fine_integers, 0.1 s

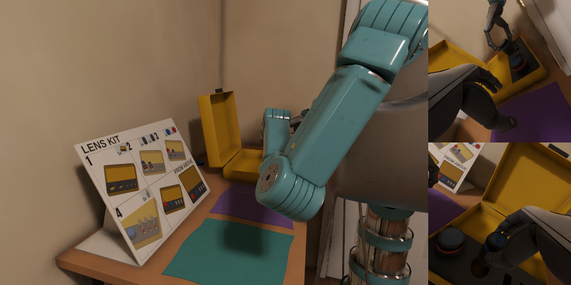R 375 -258 130, 5 28 -96, 96 26 13, 39, tips 15 20 124, 22 74 125, 4 74 125. L 339 -13 123, 11 -16 -98, -48 85 -19, 66, tips 15 -7 124, 21 -87 125, 4 -87 125. Base. Camera 23 784 407, 55 -80 -24, -82 -57 0
37499,-25792,13039,-17887,-23882,-3903,3879,1514,2013,12409,2187,7413,12527,373,7369,12494,33921,-1304,12289,-7790,29588,-2817,6554,1479,-671,12448,2110,-8708,12529,397,-8741,12515,0,0,0

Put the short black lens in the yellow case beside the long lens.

37519,-25977,13012,-17872,-23867,-3909,2438,1807,4899,11518,2079,5445,12032,408,6389,12205,33928,-1481,12280,-7788,29592,-2788,6523,1484,-622,12452,2123,-8717,12532,398,-8721,12512,-91,1099,-158
